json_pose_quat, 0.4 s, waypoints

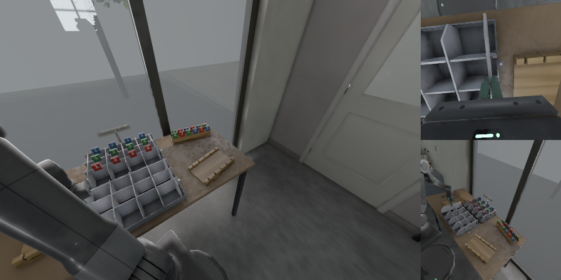R 469 72 110, -3 1 -100, 26 97 0, 4. Base. Head -49 38. Camera -112 -64 702, 52 -59 -62, -75 -66 0
{"arm": {"position": [0.469, 0.072, 0.110], "rotation": [0.014, -0.129, -0.992, -0.001], "gripper": 0.004}, "base": [0.000, 0.000, 0.000], "head": [-0.849, 0.670]}

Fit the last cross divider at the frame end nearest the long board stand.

{"arm": {"position": [0.471, 0.072, 0.098], "rotation": [0.013, -0.129, -0.992, -0.001], "gripper": 0.000}}
